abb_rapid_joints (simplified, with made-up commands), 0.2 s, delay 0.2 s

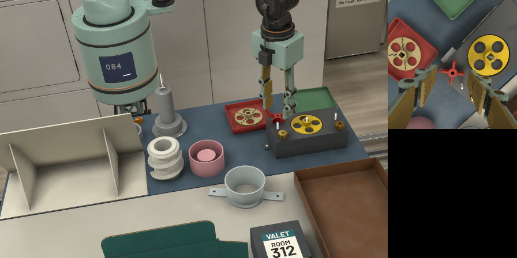R joints -38 43 103 0 34 -86, 640 483 125, 0 0 -100, 82 57 0, 62. Torso joints 157. Camera 1817 169 1037, -78 4 -63, 13 99 -10
MoveAbsJ [-38.4,43.2,102.7,0.0,34.1,-86.3], v10, fine, tool0;
g_MoveTo 61.7;
Set_torso [156.6];

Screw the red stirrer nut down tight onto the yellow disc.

MoveAbsJ [-38.4,45.2,103.2,-0.1,31.4,-86.2], v60, fine, tool0;
